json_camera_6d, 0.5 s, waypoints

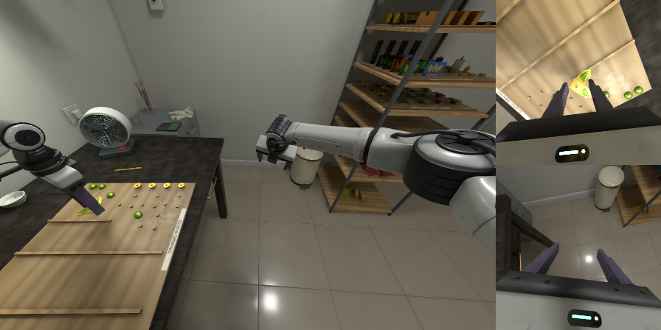R 104 -9 685, 7 31 95, 93 33 -17, 96. L -490 131 521, 0 75 66, -91 -28 31, 51. Base. Camera 526, 0 -76 -65
{"right": {"position": [0.104, -0.009, 0.685], "rotation": [0.365, -0.893, 0.263, 0.928, 0.329, -0.172], "gripper": 0.096}, "left": {"position": [-0.490, 0.131, 0.521], "rotation": [-0.415, 0.602, -0.683, -0.910, -0.277, 0.309], "gripper": 0.051}, "base": [0.000, 0.000, 0.000]}

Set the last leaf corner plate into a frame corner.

{"right": {"position": [0.104, -0.009, 0.685], "rotation": [0.366, -0.893, 0.262, 0.928, 0.330, -0.173], "gripper": 0.096}, "left": {"position": [-0.564, 0.195, 0.447], "rotation": [0.296, 0.624, -0.724, -0.955, 0.191, -0.226], "gripper": 0.041}, "base": [0.000, 0.000, 0.000]}
